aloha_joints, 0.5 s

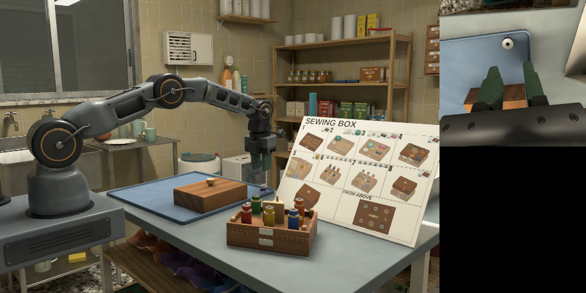R joints 8 63 46 1 68 -16, 692 -89 97, 7 0 -100, 12 -99 0, 30. Torso joints 540. Base. Camera -229 -947 381, 64 75 -17, 76 -65 -2
[0.144, 1.093, 0.799, 0.015, 1.180, -0.271, 0.32, 0.540, 0.000, 0.000, 0.000]

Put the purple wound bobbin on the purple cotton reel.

[0.133, 1.150, 0.783, 0.022, 1.133, -0.263, 0.32, 0.540, 0.000, 0.000, 0.000]
